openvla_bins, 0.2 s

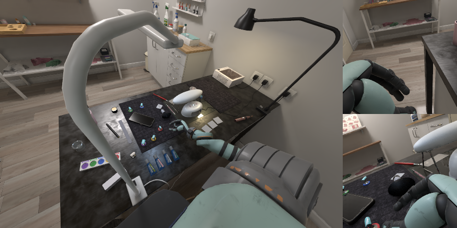R -4 72 655, -94 17 28, 7 -74 67, 10, tips 13 23 105, 13 55 105, 5 37 63. L -505 290 288, 28 25 93, 76 53 -37, 17, tips 13 -24 104, 20 -54 105, 6 -54 106. Base. Head -40 41. Camera 578, 11 -66 -74

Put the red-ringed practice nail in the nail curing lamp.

127 128 128 128 128 128 32 128 128 128 128 128 128 128 128 128 128 128 128 128 128 128 55 128 128 128 128 128 128 128 128 128 128 128 128 128 128
